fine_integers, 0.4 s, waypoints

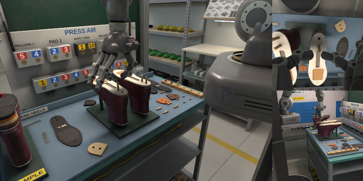R 486 44 236, 1 6 -100, 34 94 6, 17, tips 0 -22 157, 30 107 170, 0 19 159, -30 107 170. Base. Camera 108 547 479, 47 -78 -42, -86 -51 -2
48589,4354,23594,5427,30925,918,1738,0,-2205,15736,3034,10673,17030,0,1863,15938,-3034,10687,17019,0,0,0

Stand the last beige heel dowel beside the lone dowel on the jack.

47568,-3298,25197,6020,30779,923,2023,0,-2260,15773,3034,12390,15813,0,2082,15956,-3034,12404,15803,-11,0,-1
